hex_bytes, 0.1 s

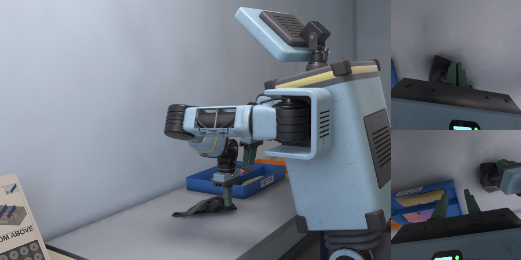R 195 372 1633, -15 98 12, -60 0 -80, 39. L 99 490 1503, 1 100 1, -61 1 -79, 2. Base. Camera 534, -1 14 99, 100 5 0

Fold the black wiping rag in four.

800800800800800800A5380B82B734800800800FFF800800800
